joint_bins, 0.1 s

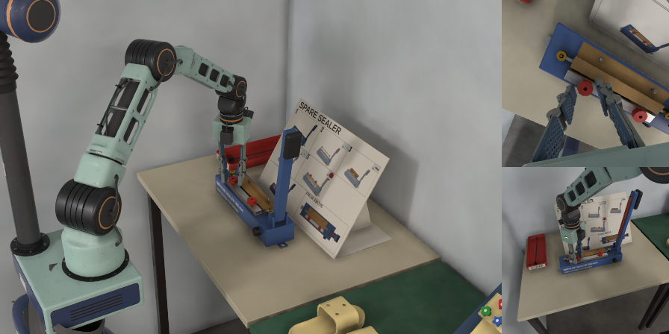R joints -34 43 -8 83 6 55 163, 534 277 894, 1 0 -100, 66 -75 0, 37. Torso joints 331. Camera -348 -1347 1979, 44 75 -50, 87 -50 0

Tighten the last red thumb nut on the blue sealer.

134 128 137 128 121 128 92 68 128
